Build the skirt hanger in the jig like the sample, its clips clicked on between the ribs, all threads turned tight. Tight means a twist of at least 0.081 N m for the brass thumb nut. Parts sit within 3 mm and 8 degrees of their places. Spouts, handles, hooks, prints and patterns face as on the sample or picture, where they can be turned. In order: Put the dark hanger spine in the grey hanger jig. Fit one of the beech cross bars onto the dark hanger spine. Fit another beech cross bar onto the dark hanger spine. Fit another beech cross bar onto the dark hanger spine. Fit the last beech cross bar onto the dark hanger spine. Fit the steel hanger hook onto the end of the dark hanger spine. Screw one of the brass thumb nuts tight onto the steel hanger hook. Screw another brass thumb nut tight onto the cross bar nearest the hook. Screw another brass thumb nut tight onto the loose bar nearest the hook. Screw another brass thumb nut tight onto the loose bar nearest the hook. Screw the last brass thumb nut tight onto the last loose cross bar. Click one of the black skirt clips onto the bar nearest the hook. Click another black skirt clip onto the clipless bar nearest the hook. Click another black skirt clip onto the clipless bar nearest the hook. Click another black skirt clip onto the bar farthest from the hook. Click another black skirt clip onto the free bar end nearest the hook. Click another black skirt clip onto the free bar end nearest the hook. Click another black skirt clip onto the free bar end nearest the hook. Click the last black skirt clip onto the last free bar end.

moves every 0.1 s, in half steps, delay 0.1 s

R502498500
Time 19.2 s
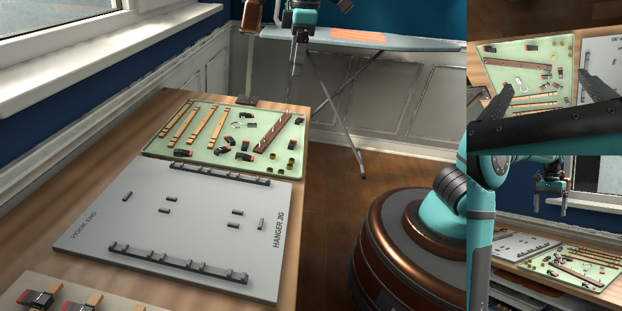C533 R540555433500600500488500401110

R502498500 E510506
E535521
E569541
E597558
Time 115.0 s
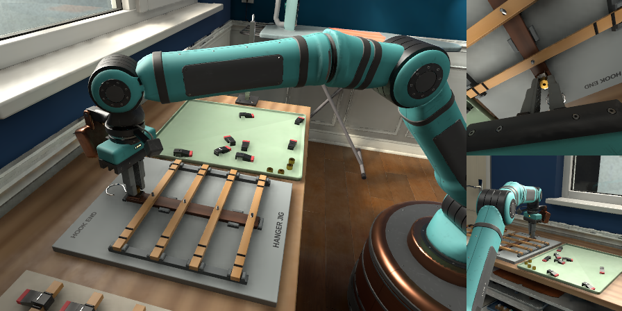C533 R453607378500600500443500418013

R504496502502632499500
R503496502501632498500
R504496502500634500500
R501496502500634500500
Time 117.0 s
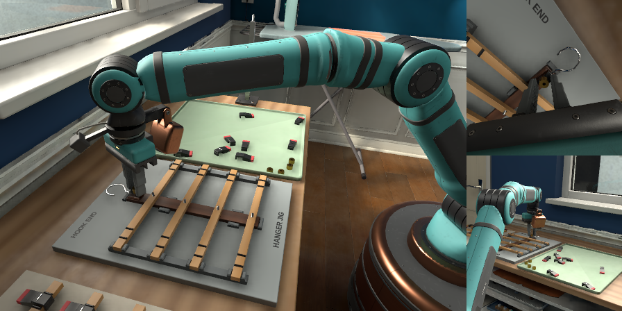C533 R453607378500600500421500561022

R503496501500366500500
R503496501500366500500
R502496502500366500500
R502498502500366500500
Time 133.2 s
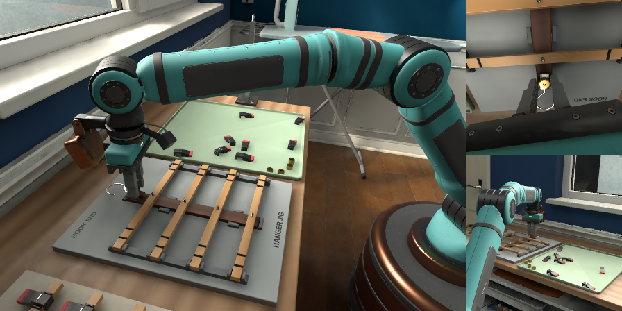C533 R453607378500600500501500400023

R502496500500384500500
R502496501500420500500
R502498501500460500500
hold
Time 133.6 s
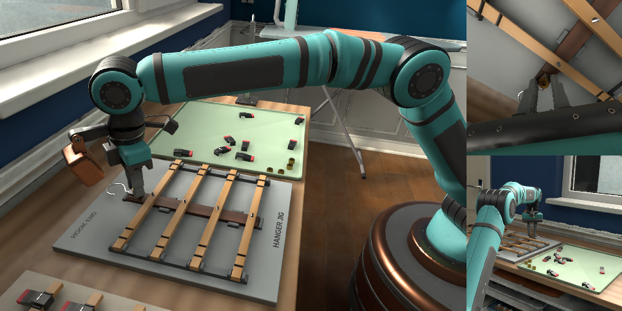C533 R453607378500600501560501420023

hold
hold
R502496501500500500488
hold
hold
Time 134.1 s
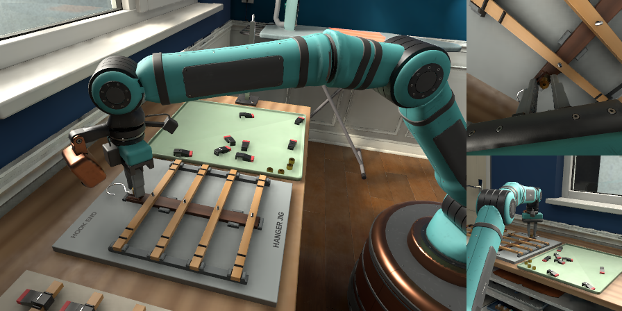C533 R453607378500600501561501421014

hold
R503496502499526502500
R503496502499570502496
R503496502500608500505
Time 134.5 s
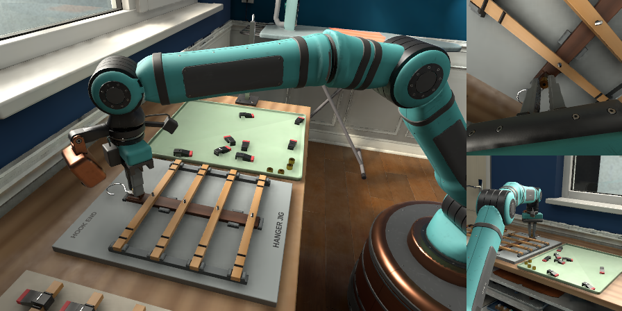C533 R453607378500600501558501419014

R502496501500628500500
R502496501500632500500
R502496502500634500500
R502496502500634500500
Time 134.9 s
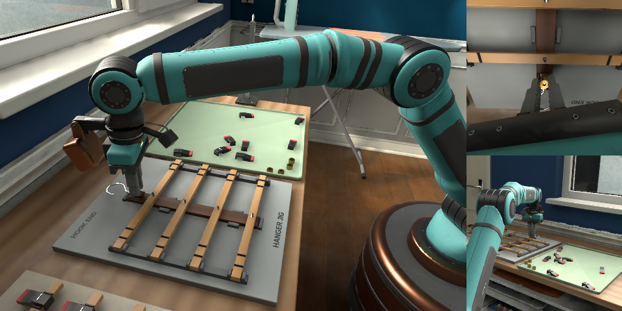C533 R453607378500600500479500402014

R503496501500634500500
R501496502500632500500
R501496501500632500500
R503496502500608500500
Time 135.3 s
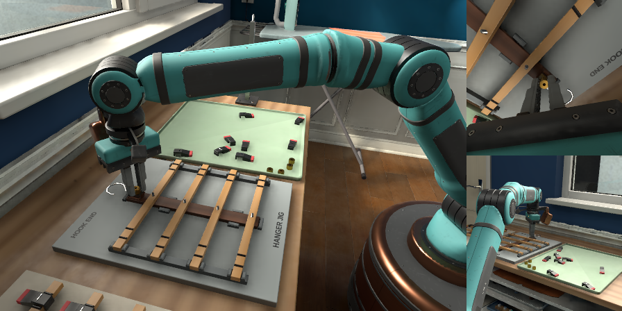C533 R453607378500600500419500441014

R504496502500566500500
R502496501500500500500
hold
hold
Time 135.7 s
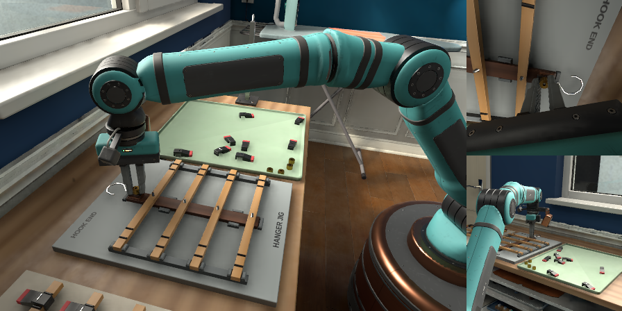C533 R453607378500600500402500478014

hold
hold
R501496502500506500500
R501496502500544500500
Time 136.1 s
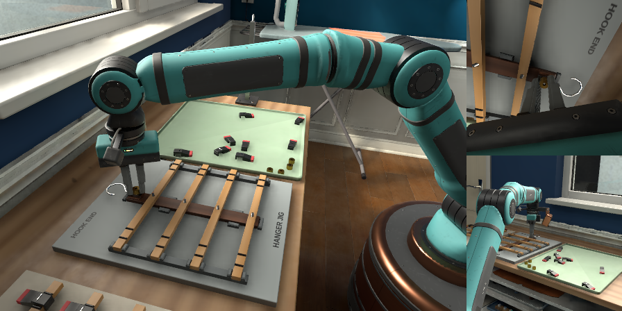C533 R453607378500600500403500475013

R501496502500584500500
R502496502500598500500
R502496502500584500510
R502496502500552500500
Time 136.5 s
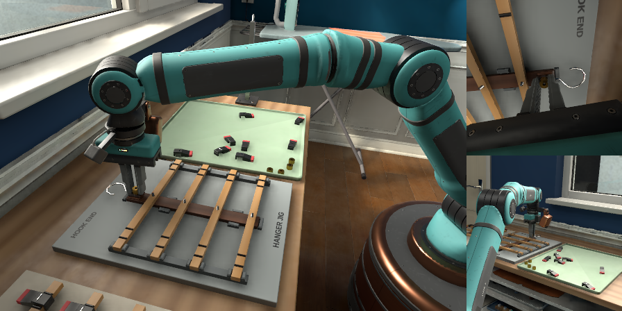C533 R453607378500600500402500519014

hold
hold
R503498501500494500500
R503498501500454500500
